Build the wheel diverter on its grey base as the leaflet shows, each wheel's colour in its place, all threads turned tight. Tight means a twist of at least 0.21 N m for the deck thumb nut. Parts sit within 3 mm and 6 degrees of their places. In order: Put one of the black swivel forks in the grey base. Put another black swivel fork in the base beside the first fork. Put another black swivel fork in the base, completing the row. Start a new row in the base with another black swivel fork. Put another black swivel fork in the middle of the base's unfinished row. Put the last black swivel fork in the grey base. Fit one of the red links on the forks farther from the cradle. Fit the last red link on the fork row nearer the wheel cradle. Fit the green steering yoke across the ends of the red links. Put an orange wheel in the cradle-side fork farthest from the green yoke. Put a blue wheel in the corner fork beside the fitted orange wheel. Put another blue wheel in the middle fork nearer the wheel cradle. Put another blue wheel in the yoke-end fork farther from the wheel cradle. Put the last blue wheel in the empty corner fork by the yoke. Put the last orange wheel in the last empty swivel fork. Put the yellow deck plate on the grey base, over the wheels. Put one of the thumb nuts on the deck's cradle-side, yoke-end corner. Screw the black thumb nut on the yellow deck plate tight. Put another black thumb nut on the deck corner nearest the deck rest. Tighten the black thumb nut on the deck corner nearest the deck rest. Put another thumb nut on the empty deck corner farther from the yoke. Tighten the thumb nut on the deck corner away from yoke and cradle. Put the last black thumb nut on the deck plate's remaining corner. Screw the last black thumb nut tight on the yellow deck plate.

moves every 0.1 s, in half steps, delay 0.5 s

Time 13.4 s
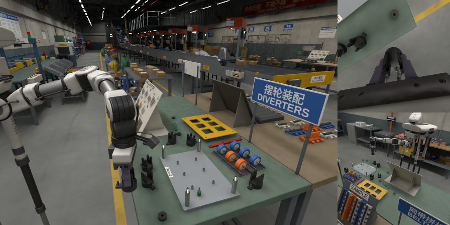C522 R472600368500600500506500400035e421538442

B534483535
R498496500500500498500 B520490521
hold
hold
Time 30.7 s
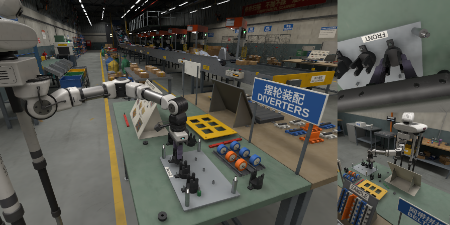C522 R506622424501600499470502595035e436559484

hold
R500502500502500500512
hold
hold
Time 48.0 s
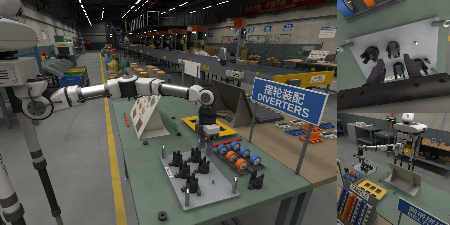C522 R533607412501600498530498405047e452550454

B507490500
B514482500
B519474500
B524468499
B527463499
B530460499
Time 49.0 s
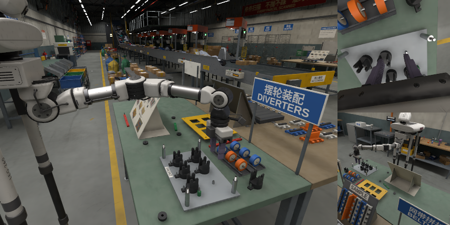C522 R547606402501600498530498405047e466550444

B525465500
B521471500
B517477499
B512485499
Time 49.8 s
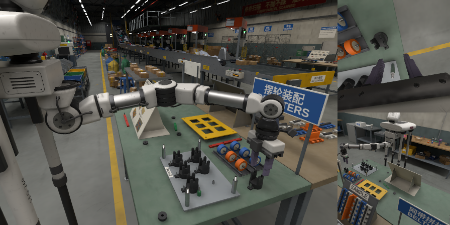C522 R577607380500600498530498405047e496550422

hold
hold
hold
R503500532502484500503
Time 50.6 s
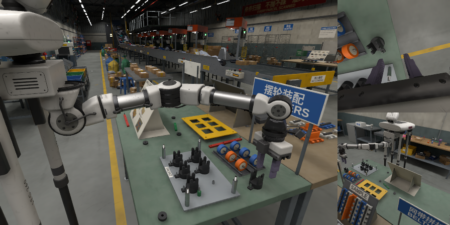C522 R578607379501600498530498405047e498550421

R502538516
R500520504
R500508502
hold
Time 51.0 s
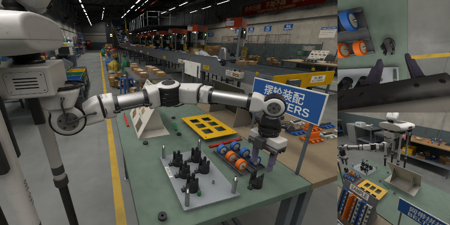C522 R580610391500600499551499414052e496551425

hold
R500520498500500498500
R502538496
R500550496
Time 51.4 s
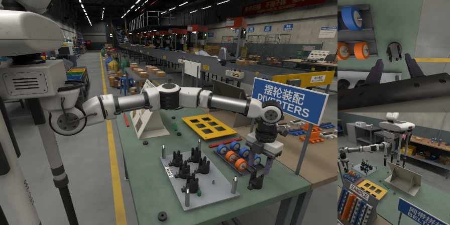C522 R581615394500600500554500416052e496554425

R502546496
R500540500502498500500
R500530500502500500460
R500518500500500500460
R500508500500500500460
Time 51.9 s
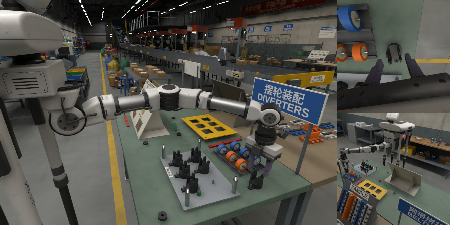C522 R581620393500600500554499416052e496557425

R500500500
R500498500500500500460
R500498500500500500490
R500500500500500500490
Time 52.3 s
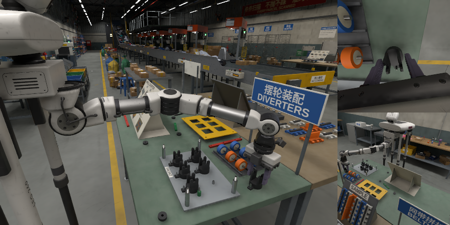C522 R581628393500600500554500416052e497560425

R500500500500500500490
hold
hold
hold
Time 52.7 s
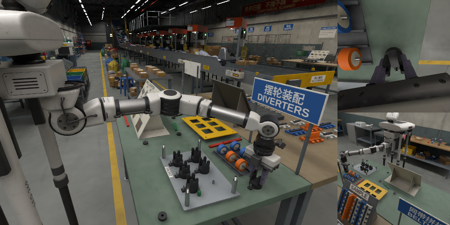C522 R581628393500600500555500416035e497560425

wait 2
R500472500
R500440500
R498404500
R490390501500502500500
R462396500498508500500
R430418499498514500500
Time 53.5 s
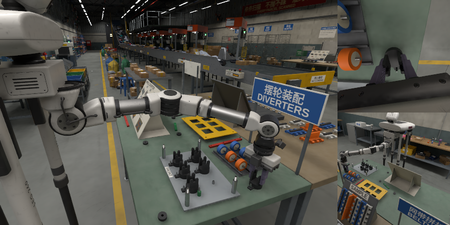C522 R581627393500600500555500416035e497559425

R398452500498518500500
R381480499498522500500
R375500498496524502500
R377508498496522502500
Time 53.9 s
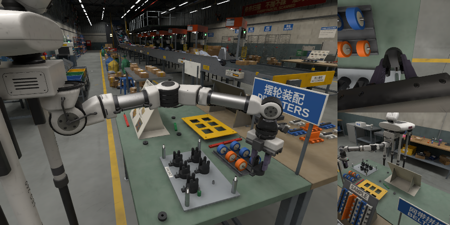C522 R576605393501600500552500414035e494548429

R397530498498518502500
R421554497498514502500
R455572496
R482570498498504502500
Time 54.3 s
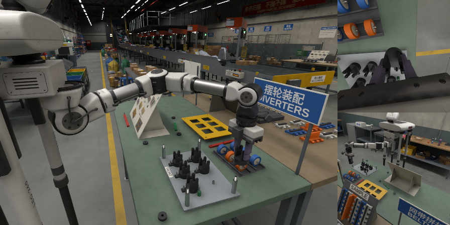C522 R556601393502600499540499408035e482541447

R496554498
R500536500
R500518500
hold
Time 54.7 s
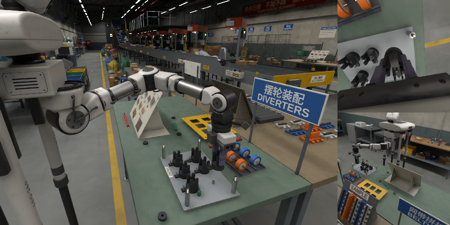C522 R539610393501600498531498405035e475544457

hold
hold
R500510502504500500500
R500520504
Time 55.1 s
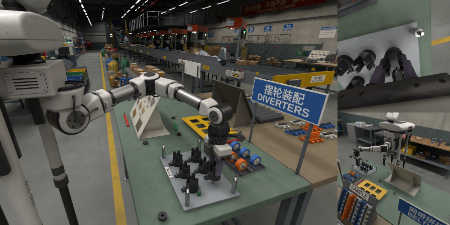C522 R539618392500600498530498405035e475548457

R500526502504500500500
R498526502
R500524500
R500522500
R500514500
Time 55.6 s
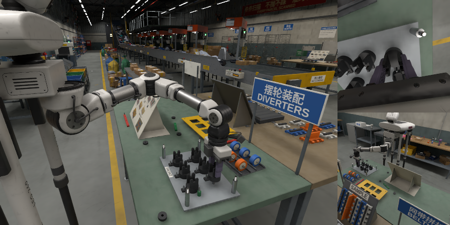C522 R539620393501600500530499405035e476548456

hold
hold
R500500500500500500512
hold
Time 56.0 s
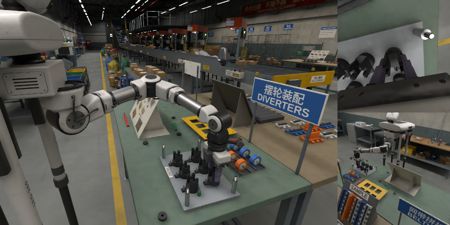C522 R539625393501600500530500405035e476551456

hold
hold
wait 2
R500496500
R500474500
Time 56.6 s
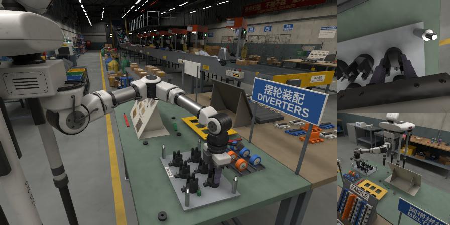C522 R539626393501600500530500405039e476551456

R500448504
R506420522e485470509
R514408543500500500497e477464514
R525430576500498500500
R532464601500496500500
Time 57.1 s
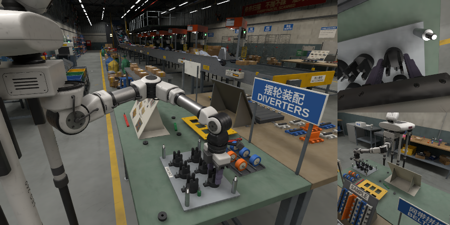C522 R539624393501600500530500405047e476550456

R535492617500496502500
R538500621500496502495
R538502621500496500500
R536500621502496500500
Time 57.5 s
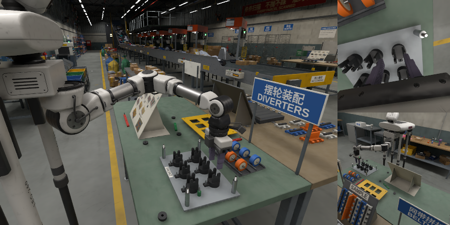C522 R541608401501600500530500405047e472543459

R536500621502494500500
R535500619502496500496
R537502619500496500500
R535504617500496500500
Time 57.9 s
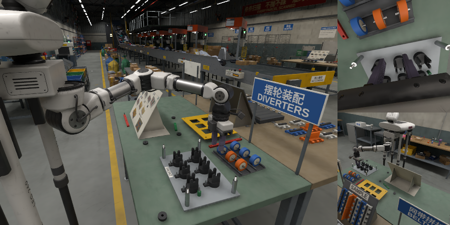C522 R549607425500600500533500406041e467545463

R532524601
R524546580502498500500
R517562547
R508564521
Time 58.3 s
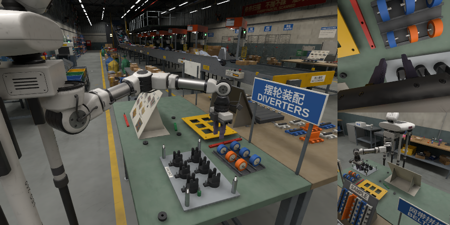C522 R556607449500600500536500407037e467547464

R502554504
R500538500
R500518498
hold
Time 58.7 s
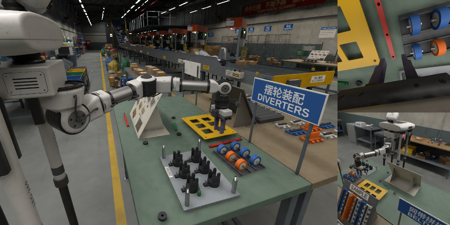C522 R561614466500600499538500407037e471553461

hold
hold
R500518502500498500500
R500534502
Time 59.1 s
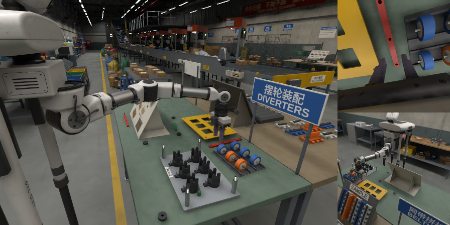C522 R562623467500600500538500407037e472557461

R500548500
R500546500
R500538500
R500524502500498500463
R500512500
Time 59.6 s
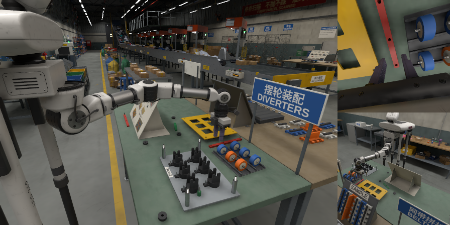C522 R562626467500600500539500408037e472559461

hold
hold
hold
hold
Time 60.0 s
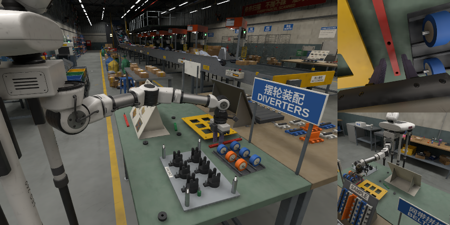C522 R562633467500600500539500408037e473563460

hold
hold
hold
R500500500
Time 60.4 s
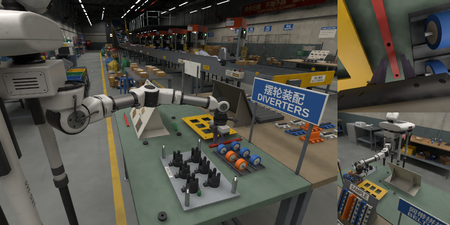C522 R562634467500600500539500408019e473563460

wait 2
R500472500
R500440500
R500412502
R498406498500502500500
R493406493500506500500
R484414483500514500500
R463444465500530500500
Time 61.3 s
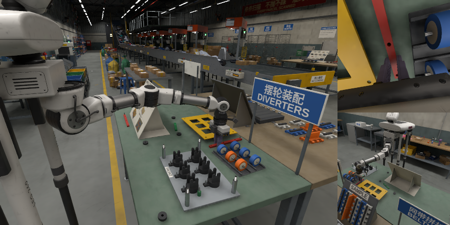C522 R562631467500600500539500408015e472560461

R441476447500546500500
R428496437498556500500
R425500435498558500500
R425500433498558500500e443500534
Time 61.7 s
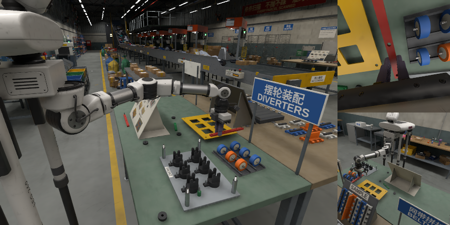C522 R561612466500600500537500407015e470550462

R425500431498558500500
R423500429498560502500
R419500425498564502500
R412500418498570500500
